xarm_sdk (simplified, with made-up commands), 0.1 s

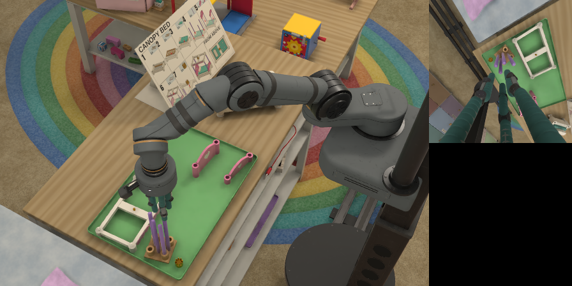R 469 466 246, -1 0 -100, 97 25 -1, 28. Base. Camera -32 1059 1496, 31 -54 -78, -87 -49 -1
arm.set_servo_cartesian([468.9, 466.2, 246.4, -179.4, 0.1, 104.7])
arm.set_gripper_position(186)
base.move(0.0, 0.0, 0.0)

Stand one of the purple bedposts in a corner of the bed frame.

arm.set_servo_cartesian([469.5, 466.5, 240.5, -179.7, 0.0, 104.7])
